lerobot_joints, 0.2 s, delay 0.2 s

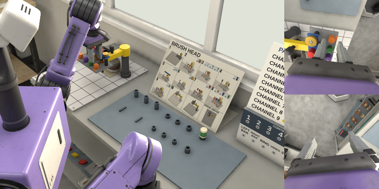R joints 150 52 57 121 -18 -108 93, 380 -188 334, 0 0 -100, 0 100 0, 94. L joints 154 17 -86 106 49 -70 51, 141 656 250, 0 0 -100, -72 -70 0, 33. Torso joints 750. Base. Camera 398 -591 1001, -3 79 -61, 100 3 0
{"right_j1.pos": 150.1, "right_j2.pos": 52.2, "right_j3.pos": 57.0, "right_j4.pos": 121.0, "right_j5.pos": -17.6, "right_j6.pos": -108.4, "right_j7.pos": 92.6, "right_grip.pos": 100, "left_j1.pos": 154.1, "left_j2.pos": 16.7, "left_j3.pos": -86.4, "left_j4.pos": 105.7, "left_j5.pos": 48.7, "left_j6.pos": -69.9, "left_j7.pos": 51.2, "left_grip.pos": 36, "t1.pos": 750.2, "forward.pos": 0.0, "left.pos": 0.0, "turn_left.pos": 0.0}

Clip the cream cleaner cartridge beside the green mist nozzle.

{"right_j1.pos": 150.0, "right_j2.pos": 52.2, "right_j3.pos": 57.0, "right_j4.pos": 120.9, "right_j5.pos": -17.7, "right_j6.pos": -108.3, "right_j7.pos": 92.5, "right_grip.pos": 100, "left_j1.pos": 153.5, "left_j2.pos": 8.2, "left_j3.pos": -83.2, "left_j4.pos": 105.6, "left_j5.pos": 50.1, "left_j6.pos": -77.6, "left_j7.pos": 61.0, "left_grip.pos": 53, "t1.pos": 750.1, "forward.pos": 0.0, "left.pos": -0.1, "turn_left.pos": 0.0}
